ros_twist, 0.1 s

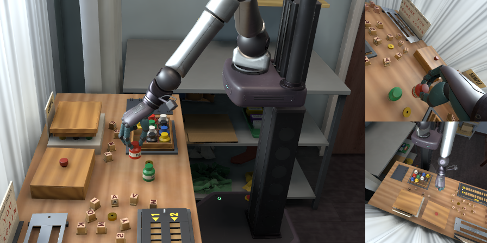R 486 318 911, 0 0 -100, 95 32 0, 18, tips 15 31 124, 24 63 125, 6 63 125, -10 42 57, -22 41 52. Base. Camera 465 1538 1693, -9 -86 -50, -100 8 5

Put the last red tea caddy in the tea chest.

twist: {linear: {x: -0.010, y: -0.227, z: -0.002}, angular: {x: 0.00, y: -0.01, z: 0.34}}
gripper: {position: 0.003}
thumb: {thumb_x: 0.000, thumb_y: 0.000, thumb_z: 0.000}
index: {index_x: 0.000, index_y: 0.000, index_z: 0.000}
middle: {middle_x: 0.000, middle_y: 0.000, middle_z: 0.000}
ring: {ring_x: 0.000, ring_y: 0.000, ring_z: 0.000}
little: {little_x: 0.000, little_y: 0.000, little_z: 0.000}
cmd_vel: {linear: {x: 0.000, y: 0.000}, angular: {z: 0.00}}
